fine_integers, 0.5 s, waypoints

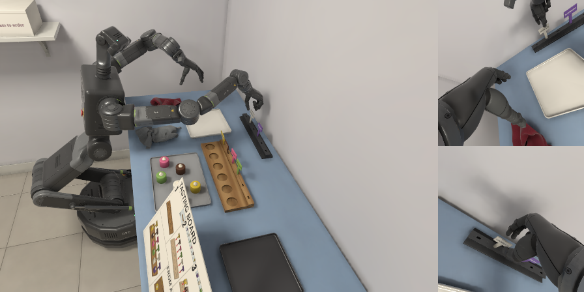R 770 -235 944, 0 0 -100, 99 -15 0, 26, tips 15 26 125, 24 67 125, 6 67 126, -10 40 66, -21 39 59. L 504 -8 1022, 0 0 -100, -100 0 0, 96, tips 15 12 123, 21 -106 124, 4 -106 125, -13 -107 122, -28 -104 102. Base. Camera 42 -1312 1770, 34 67 -66, 91 -40 7
76985,-23544,94408,-23781,-20515,-6,2593,1456,2612,12465,2378,6704,12538,582,6706,12551,-976,4033,6615,-2132,3884,5927,50427,-843,102153,22221,-22198,-29,9600,1507,1198,12309,2108,-10567,12423,400,-10621,12530,-1253,-10688,12155,-2814,-10438,10221,0,0,0

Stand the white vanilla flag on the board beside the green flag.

77074,-23573,91323,-23776,-20512,-6,2612,1462,2603,12466,2376,6710,12536,579,6802,12531,-978,4037,6632,-2109,3885,5929,50428,-898,102141,22223,-22199,-27,9600,1507,1198,12309,2108,-10567,12423,400,-10621,12529,-1253,-10688,12155,-2814,-10438,10221,-69,-13,0
